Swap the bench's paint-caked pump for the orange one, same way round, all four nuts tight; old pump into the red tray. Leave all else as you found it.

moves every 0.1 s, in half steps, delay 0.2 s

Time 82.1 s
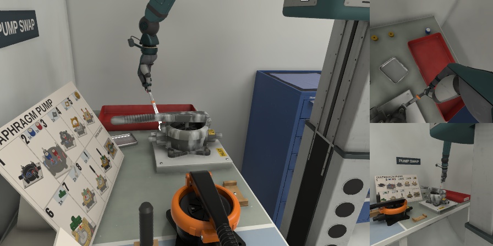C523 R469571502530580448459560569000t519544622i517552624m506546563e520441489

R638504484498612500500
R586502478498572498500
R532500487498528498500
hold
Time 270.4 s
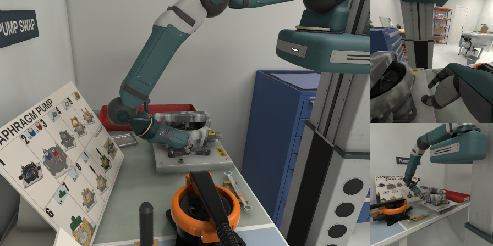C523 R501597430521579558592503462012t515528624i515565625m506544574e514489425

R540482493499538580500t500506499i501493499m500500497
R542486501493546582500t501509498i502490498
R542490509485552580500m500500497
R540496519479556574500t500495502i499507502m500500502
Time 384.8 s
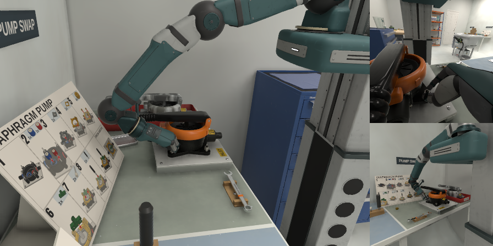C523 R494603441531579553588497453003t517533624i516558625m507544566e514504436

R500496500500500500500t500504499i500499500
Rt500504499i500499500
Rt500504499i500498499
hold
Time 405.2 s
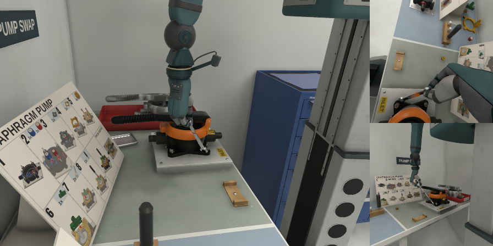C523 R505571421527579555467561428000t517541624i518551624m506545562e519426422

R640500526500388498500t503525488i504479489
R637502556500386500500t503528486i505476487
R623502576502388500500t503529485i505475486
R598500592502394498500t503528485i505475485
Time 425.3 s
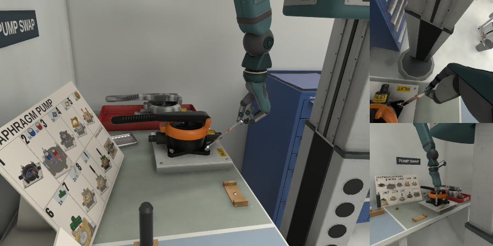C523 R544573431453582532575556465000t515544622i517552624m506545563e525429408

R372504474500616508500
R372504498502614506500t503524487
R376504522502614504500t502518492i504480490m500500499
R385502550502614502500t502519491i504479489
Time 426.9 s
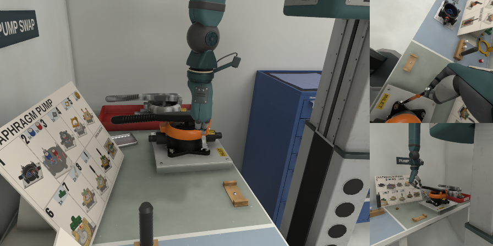C523 R515570416508580560490560421000t514542623i517552624m506545562e525424412

R623500578500388500500t505527486
R602500596500392500500
R574500605502398498500
R546500589502420498500
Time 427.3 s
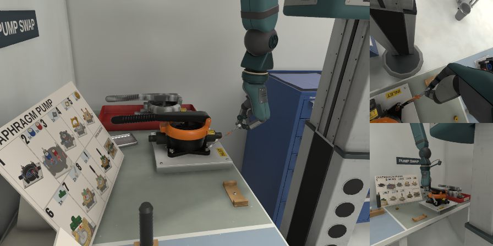C523 R545571423457580543556560443000t514543623i517551624m506545563e531426401

R523500550500458500500
R506500514500486500500
hold
hold
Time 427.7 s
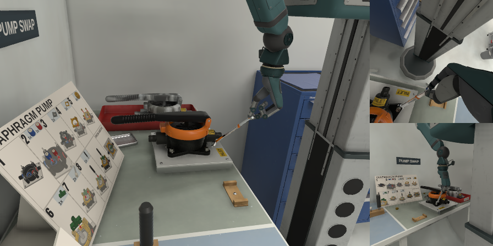C523 R555571439442580514578560481000t514543622i517552624m506545563e521437411

R480502488504514494500
R462506477506526490500
R464512479506520494500
R472516484502516498500
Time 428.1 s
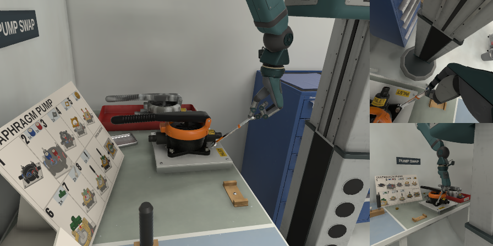C523 R555571439443581516578559480000t514543622i517552624m506545563e522435411

R465516457502546504500
R445510423502584506500
R420508407502608508500
R395504424500616506500t507526486i505474485
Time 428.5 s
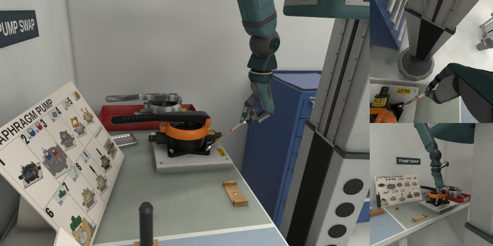C523 R548574433450582529574558465000t514543622i517552624m506545563e524432409

R379502452500616504500
R370500480500618504500
R370500506500616502500
R377500532500616502500
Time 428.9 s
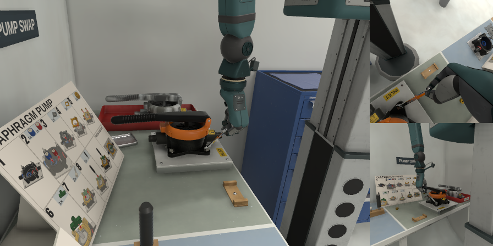C523 R529575419484579559525561425000t514544622i517552624m506545563e525428408

R387500558500616502500
R405500576500610502500
R445498553500570502500
R480494514
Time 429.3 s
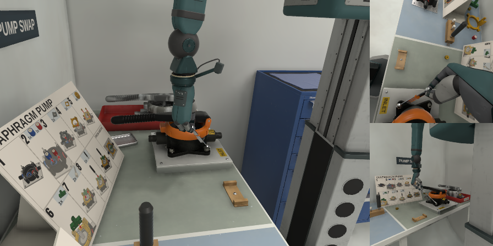C523 R505575424533579552460562432000t514543622i517552624m506545563e517430425

R498486484500498502500
R498480474500490500500
R533482447500456502500
R583484423498414504500
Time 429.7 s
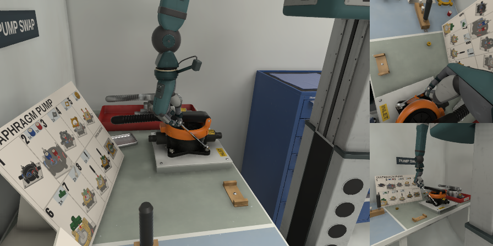C523 R499574429547579540441561448000t514543622i517552624m506545563e515431432

R625490422498390504500
R639496446500386502500
R646500483500384500500
R642502518502384498500
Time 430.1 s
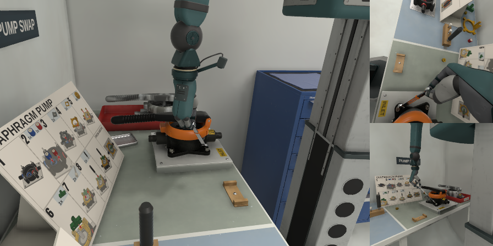C523 R512571417520580556473560425000t514543622i517552624m506545563e522425418

R637502546502386498500
R627504572502386500500t507524488i505476487
R608502594500388500500t506517492i503482491m500500499
R580502605502396500500t506516493i503483492
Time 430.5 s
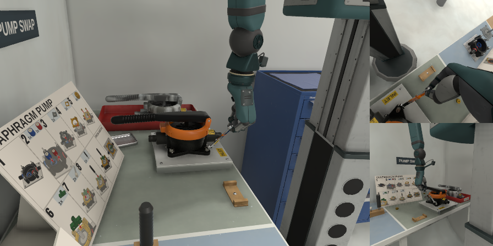C523 R539571418472580553537560429000t515544622i517552624m506545563e531424403

R547498581502426498500t506520491i504480490
R519498540500466498500t506523489i504477488
R504500508500492500500t506526486i505475485
Rt506527486
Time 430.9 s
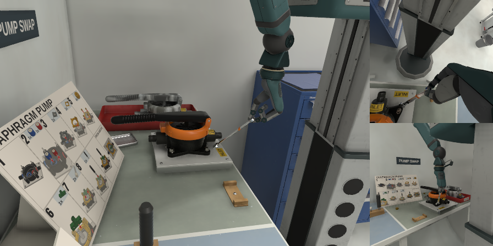C523 R555571436444580523574560470000t516543623i518552624m506545562e525435406

Rm500500501
hold
R498498500
hold
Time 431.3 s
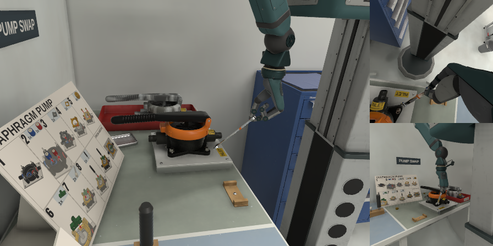C523 R556571437443580521575560473000t517543622i517551624m506545562e524436407

hold
hold
R498500504500498500500t504525487
R498494520500486500500
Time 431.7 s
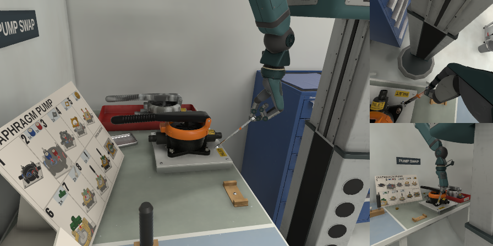C523 R555571437443580521575560473000t517544622i517552624m506545563e524436407

R493488534500476498500
R474488524504480490500
R454492509506488482500
R460500495506496486500
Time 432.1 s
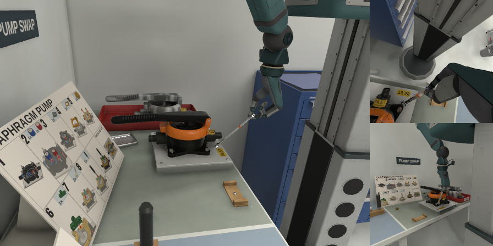C523 R555570440442580516578560480000t517544622i517552624m506545563e520435414

R474508486504506494500t503525487i506474485
R475514452506538502500
R460518415510574506500
R436518397510596508500
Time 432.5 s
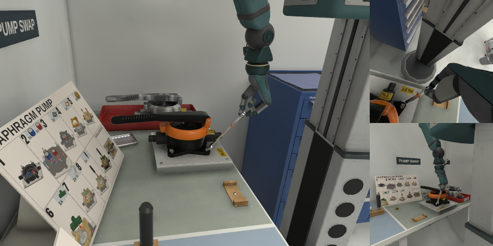C523 R548570440449585516583553484000t517544622i517552624m506545563e519429421

R406518408508608508500
R387514434506614508500t502524487
R375512464504616508500
R374512490506616508500
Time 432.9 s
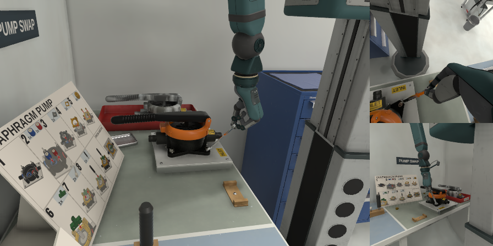C523 R537573423467580550557559443000t517544622i517552624m506545563e527427407

R374512520506616504500
R383508546506616504500
R397508570506614502500
R431506561504584502500
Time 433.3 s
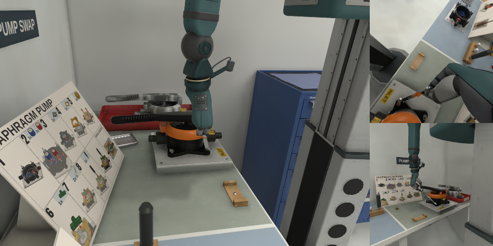C523 R513575420513577563496564423000t517544622i517552624m506545563e520430417

R472502528
R500492494500504502500
R500482480
R529474455498470506500
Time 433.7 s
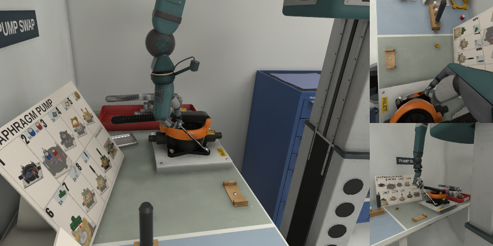C523 R498575430546575548454566440000t517544622i517552624m506545563e514434431

R589472432494426514500
R637476434492396514500
R651488457496388508500t501524488i506472484
R646498491500388502500
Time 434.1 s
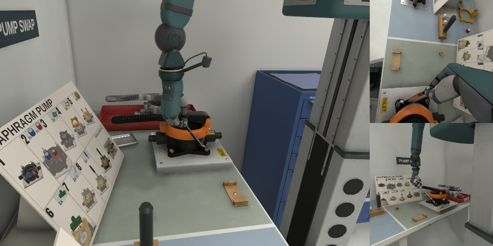C523 R506571421529578555467562429000t517544622i517552624m506545563e519427423

R636502524502388498500
R629500554502386498500
R617502578502388500500
R596502592502394500500
